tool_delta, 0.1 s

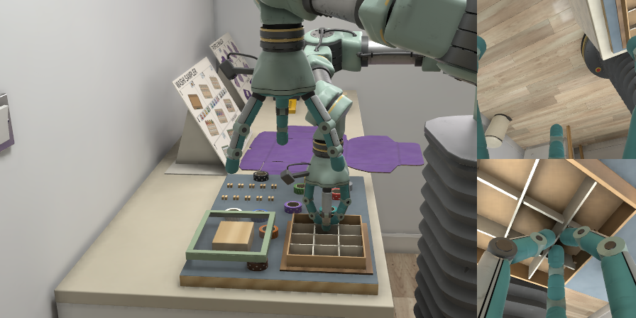R 162 523 1127, -1 100 2, 14 -2 99, 8, tips 0 -10 146, 11 6 146, -12 6 147. L 55 269 814, 0 100 0, 4 0 100, 142, tips 0 82 147, 71 -41 147, -71 -41 147. Base. Camera 578, -1 32 95, 100 4 0

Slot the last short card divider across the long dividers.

R500500494500500500503t500503499i507501503m499501500 L500500500 B500500500
